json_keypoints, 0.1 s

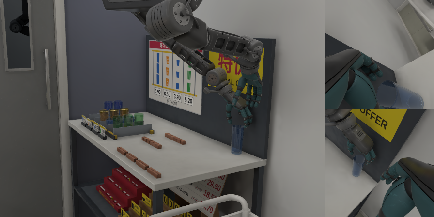R 194 -284 269, -13 20 -97, 99 -2 -14, 96, tips 15 -12 123, 21 106 124, 4 106 125, -13 107 122. L 382 -172 139, 24 -2 -97, 7 100 0, 68, tips 15 -5 125, 24 -88 125, 6 -88 125, -10 -40 66. Base. Camera -1003 -910 519, 75 63 -20, 65 -76 1
{"right": {"points": [210.5, -308.2, 385.8, 137.0, -282.6, 277.6, 251.9, -284.7, 261.3], "thumb": [15.0, -12.0, 123.1], "index": [21.1, 105.7, 124.2], "middle": [4.0, 106.3, 125.3], "ring": [-12.5, 106.7, 121.6]}, "left": {"points": [354.0, -169.9, 255.2, 385.6, -128.0, 138.7, 379.2, -215.4, 138.5], "thumb": [14.9, -5.4, 124.6], "index": [24.0, -87.9, 125.5], "middle": [6.5, -88.2, 125.3], "ring": [-10.1, -40.0, 66.1]}, "base": [0.0, 0.0, 0.000]}

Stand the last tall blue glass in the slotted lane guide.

{"right": {"points": [210.4, -308.3, 385.9, 137.0, -282.6, 277.6, 251.9, -284.7, 261.4]}, "left": {"points": [353.9, -169.8, 238.2, 385.7, -127.9, 121.7, 379.1, -215.7, 121.6], "thumb": [15.0, -5.6, 124.5], "index": [23.9, -88.1, 125.5], "ring": [-10.2, -40.7, 65.4]}, "base": [0.1, 0.2, 0.000]}
